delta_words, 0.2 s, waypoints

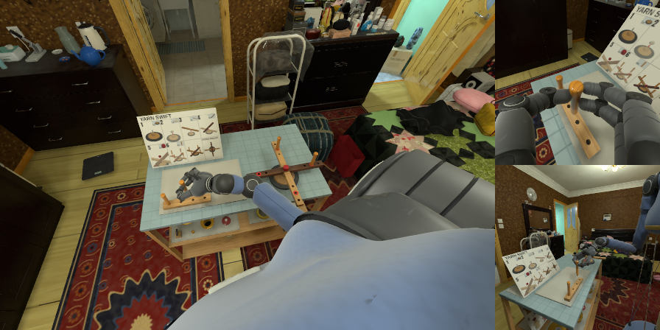R -289 752 465, -80 52 31, 36 0 93, 12, tips 0 -20 158, 15 15 160, -15 13 161. Base. Head -34 52. Camera 940, 0 79 61, 100 0 0

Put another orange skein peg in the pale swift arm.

R right 65 up 11 away 3 tipnear 1 cw 3 tipright 1 close 12t500512493i500489495m500487493 B500500500
